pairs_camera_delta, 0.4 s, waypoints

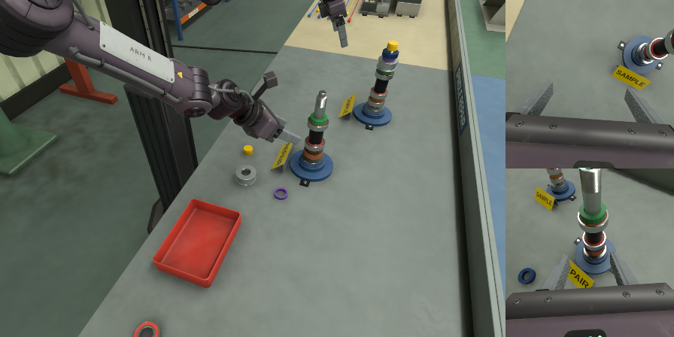R 86 -92 810, 71 22 67, 41 65 -65, 61. L 280 -429 1063, 36 65 67, 2 71 -70, 110. Base. Camera 1477, -1 -70 -71

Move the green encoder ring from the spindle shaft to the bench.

R: position x=+62 y=-38 z=-16 rotation rx=+0.1 ry=+0.0 rz=+0.0 | L: position x=+0 y=+0 z=+0 rotation rx=+0.0 ry=-0.1 rz=+0.1 | base forward=+0 left=+0 turn_left=+0.0
